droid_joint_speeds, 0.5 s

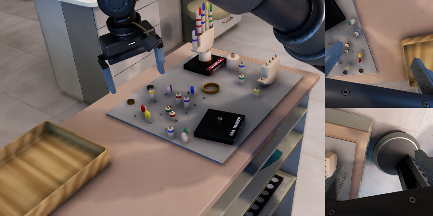R joints 132 34 -110 132 -70 29 -131, 400 -220 260, 0 0 -100, -68 -73 0, 110. L joints 7 127 -11 114 -60 36 113, 355 546 287, 12 -13 -98, 11 99 -11, 110. Torso joints 742. Camera -346 851 708, 74 -38 -56, -51 -86 -8

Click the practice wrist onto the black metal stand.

[0.00, 0.00, 0.00, 0.00, 0.00, 0.00, 0.00, 0.00, 0.56, -0.31, -0.41, -0.02, 0.04, 0.00, -0.53, 0.00, 0.000]
